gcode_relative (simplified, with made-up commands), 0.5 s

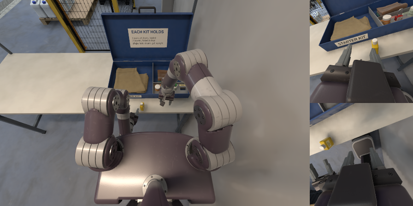R 414 -75 983, -1 -1 -100, -17 -99 1, 50. L 395 160 917, 93 -7 -36, -22 -90 -38, 57. Base. Head 0 62. Camera 7 0 1745, 47 0 -88, 0 -100 0

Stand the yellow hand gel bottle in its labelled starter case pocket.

T1 G91 G1 X10.3 Y40.4 Z-1.7 A0.2 B0.1 C-0.6 S50.0
T2 G91 G1 X-0.2 Y30.2 Z35.6 A15.1 B3.1 C-1.2 S53.8
